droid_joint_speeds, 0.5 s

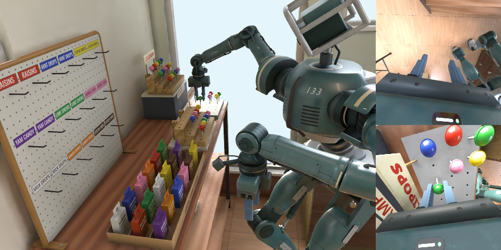R joints 31 118 -67 80 -58 66 -95, 192 -701 77, -1 1 -100, -83 56 1, 24. L joints 89 51 -80 108 -88 99 11, 436 217 124, 0 0 -100, -72 -69 0, 53. Torso joints 313. Base. Camera 775 756 686, -29 -85 -44, -93 36 -9

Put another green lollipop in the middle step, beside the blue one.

[-0.07, 0.25, 0.37, 0.25, 0.04, 0.26, 0.23, 0.81, 0.00, 0.00, 0.00, 0.00, 0.00, 0.00, 0.00, 0.52, 0.000, 0.000, 0.000, 0.000]
